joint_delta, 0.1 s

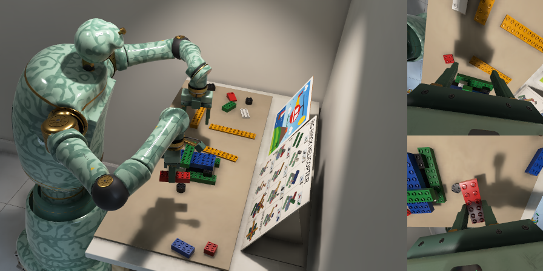R joints 111 54 -79 122 -126 127 20, 460 -226 127, 1 -1 -100, 8 -100 1, 30. L joints 111 29 -81 105 138 -123 30, 506 97 121, 1 -1 -100, 100 0 1, 74. Torso joints 169. Base. Camera 569 -1273 1084, -2 80 -60, 99 7 7

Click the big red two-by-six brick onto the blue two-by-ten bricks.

R495397496422481496553470 L499599500531512488464500 B500500500
